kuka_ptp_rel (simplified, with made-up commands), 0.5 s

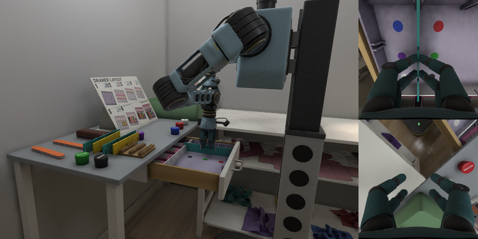R joints 61 87 -70 133 83 -84 -3, 342 -314 219, 0 0 -100, 66 75 0, 46, tips 19 -31 131, 19 32 131, -19 31 131, -19 -31 131. L joints 52 8 -100 104 50 -86 15, 254 -56 54, 0 0 -100, -7 100 0, 0, tips 19 6 130, 19 -7 130, -19 -7 130, -19 7 130. Torso joints 700. Base. Camera -50 875 384, 42 -88 -21, -90 -44 2

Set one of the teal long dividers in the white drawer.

R: PTP_REL {A1 -0.01, A2 -0.03, A3 -0.01, A4 -0.07, A5 0.00, A6 0.01, A7 -0.05}
L: PTP_REL {A1 -0.91, A2 -0.19, A3 -0.78, A4 -1.99, A5 -0.95, A6 1.59, A7 -0.78}
